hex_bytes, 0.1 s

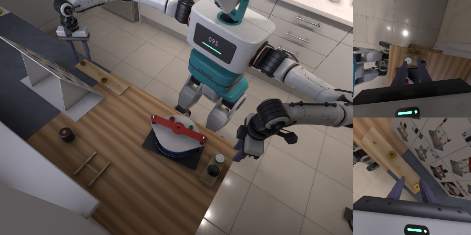R -429 751 819, 1 100 -6, -100 1 -8, 50. L 273 650 273, 0 100 0, -26 0 -97, 34. Base. Camera 1647, 7 84 54, 100 -8 0

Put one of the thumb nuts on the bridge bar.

76386D8337F97CB8609B1800800800800800800BC3800800800
